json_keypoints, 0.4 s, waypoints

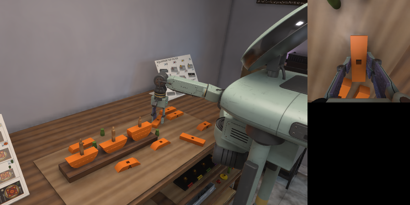R 736 -170 30, 0 0 -100, 93 36 0, 38. Base. Camera -35 686 654, 63 -66 -41, -71 -71 6
{"arm": {"points": [735.6, -170.3, 149.7, 709.2, -180.8, 29.6, 762.9, -159.9, 29.8]}, "base": [0.0, 0.0, 0.000]}

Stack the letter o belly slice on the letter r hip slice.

{"arm": {"points": [733.7, -157.0, 204.5, 710.9, -165.5, 84.6, 756.3, -148.7, 84.5]}}
